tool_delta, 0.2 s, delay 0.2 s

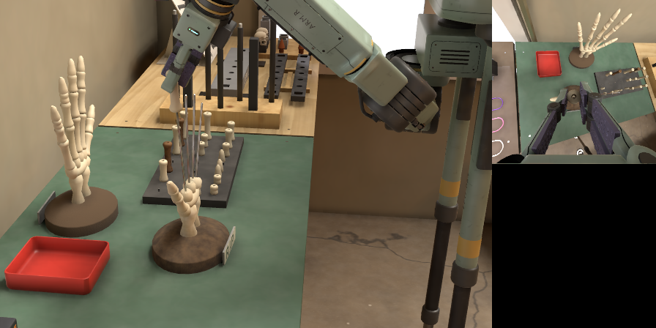R -110 328 1090, -41 84 34, 28 -24 93, 19. Base. Camera 1491, 0 40 92, 100 -1 0

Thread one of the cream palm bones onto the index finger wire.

R483500533500500500491 B500500500
